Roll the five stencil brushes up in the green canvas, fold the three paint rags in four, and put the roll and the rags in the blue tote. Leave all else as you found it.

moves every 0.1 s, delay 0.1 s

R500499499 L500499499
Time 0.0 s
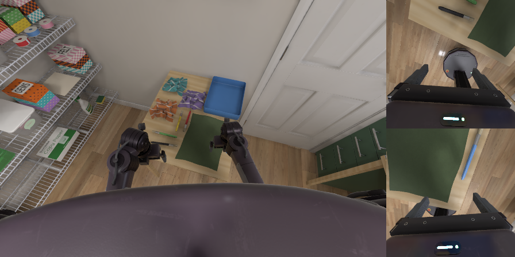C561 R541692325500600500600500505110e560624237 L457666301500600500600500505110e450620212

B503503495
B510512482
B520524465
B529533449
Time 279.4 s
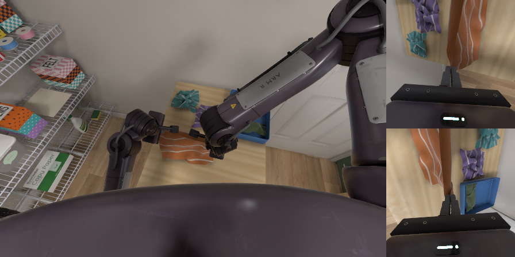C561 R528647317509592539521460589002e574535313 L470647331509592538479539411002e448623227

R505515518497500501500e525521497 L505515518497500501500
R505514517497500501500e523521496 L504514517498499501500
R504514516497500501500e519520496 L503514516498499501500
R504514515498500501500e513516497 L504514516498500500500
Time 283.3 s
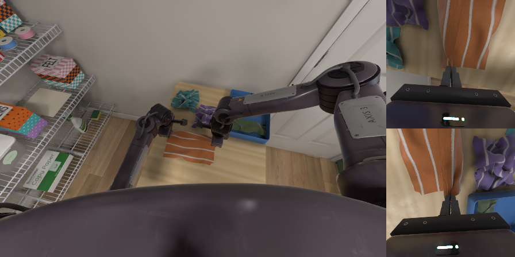C561 R531681329503599514519486597002e585564309 L472681340503599514481514403002e446623246

R495514480496500501500 L495514480496500501500
R496514482496500501500 L495514482496500501500
R496513482496500501500 L495514482496500501500
R496513482495500501500 L496513482495500502500
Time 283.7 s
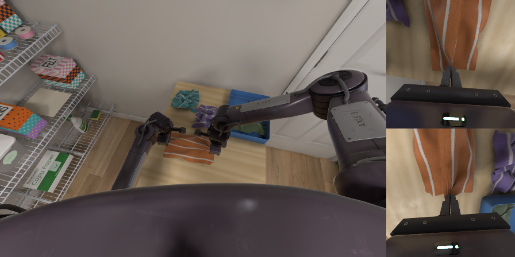C561 R529687321501600508519492598002e584569308 L470687332502600508481508402002e445623242

R496514483495500501500 L496513483494500502500
R497512487496500501500e493507500 L496512487495500501500
R498510490496500501500 L497511491497500501500
R499508495 L499509494
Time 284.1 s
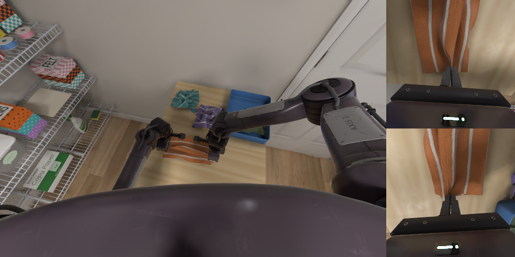C561 R527693316500600501520499598002e582572307 L469692327500600501481501402002e444623241

R500508497 L499507498
R501506499 L499505499
R500503499 L500503500
R500501499 L500501500
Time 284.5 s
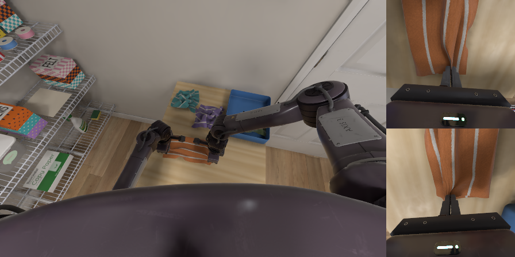C561 R527696315500600500519500598002e581574307 L469696326500600500481500402002e444623241

hold
hold
R500499499502500499500 L500500498502500499500
R500500498504500499500 L499500496504500499500
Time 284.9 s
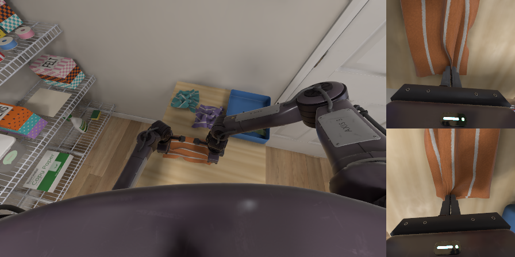C561 R527696315500600501520499598002e581574307 L469696326500600502481502402002e443623241

R500500495506500498500 L498500495506500499500
R500500494508500498500e501506497 L498500495508500498500
R499501495509500498500e504511494 L498501494509500498500
R499501495509500498500 L499501494509500498500
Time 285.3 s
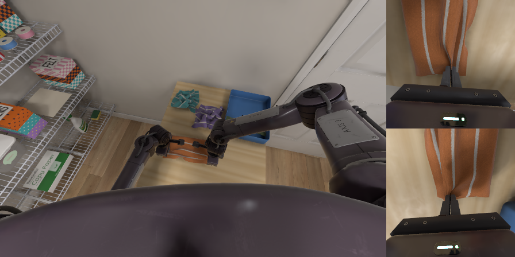C561 R527697313503599512520487597002e582577306 L468696324503599513481513403002e438623234

R500500496507500498500 L500500495507500498500
R500500497505499498500 L500500497505501499500
R500500498503499499500
R500500499501500500500 L499499500501500500500
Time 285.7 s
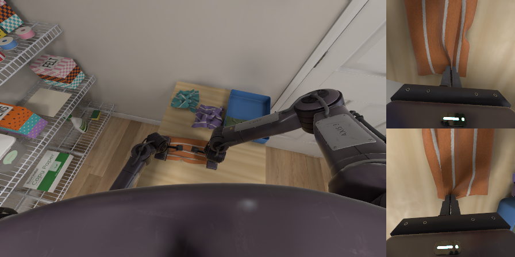C561 R527697312505598520518479596002e581579305 L469697323504598520481521404002e434622231

hold
hold
hold
R500499498500500500540 L500499498500500500540
R500499497500500500540 L499499497500500500540
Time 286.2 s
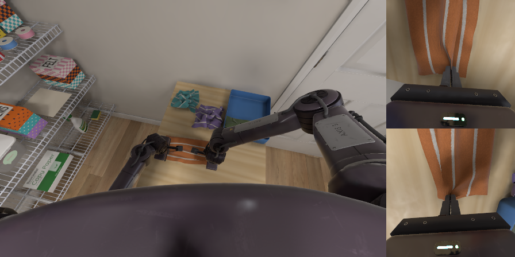C561 R527697312504598520519479596002e581579305 L468697323505598520481521404002e433622230

R500498496500500500540 L499499496500500500540
R500498496500500500540 L498498496500500500540
R499498496500500500540 L498498496500500500540
R499498496500500500531 L499498495500500500527
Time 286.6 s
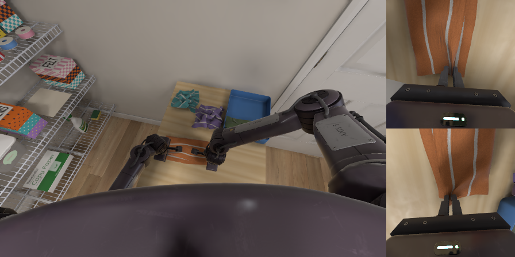C561 R527696311504598520519479596022e582579305 L468696322505598520481521404025e433622229

R499498496 L500498496
hold
R500499498 L500499498
hold
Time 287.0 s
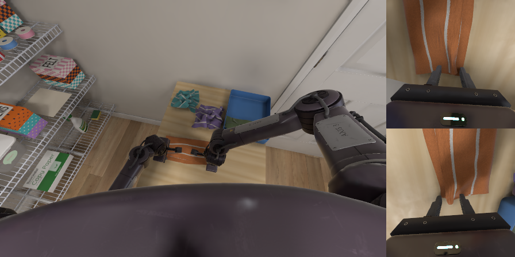C561 R527696310504598520519479596046e582579305 L468696321505598520481521404045e433622228

hold
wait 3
R499496499501501500513 L500497499
R498492499 L499493498499500500500
R498488498500502500500 L499489496
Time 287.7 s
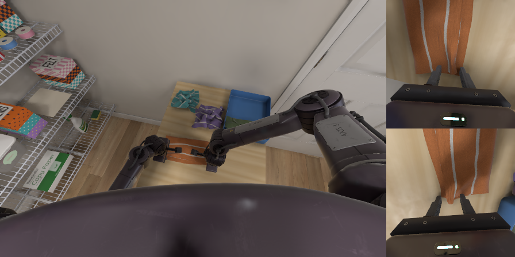C561 R526694310504598521520479596046e582578305 L467694320505598519481520404045e433622227

R498486498500504501500 L499486496498500501500
R497486499500504501500 L498486497
R497488500500504501500 L498486499
R495491500500506501500 L497487499
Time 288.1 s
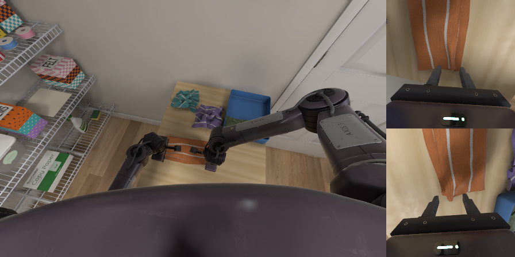C561 R525689310504598520525479594059e584577305 L467689319504598518481518404045e435622226

R495494501501507501500 L497487500
R494494501501509501500 L497487501500499500500
R493494501501510502500 L496487501
R493495502501512503500e496501501 L495487502
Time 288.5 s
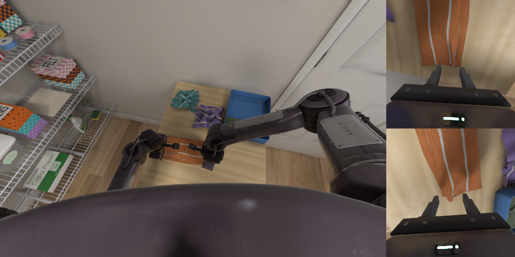C561 R522686310505598521538479590059e583578305 L465683320504598518482518403045e438622224

R492495503501513503500 L495487502501499500500
R491494504501514503500 L495486503501498499500
R490495503501516503500 L494486503
R490495503502517503500 L493485503501499500500
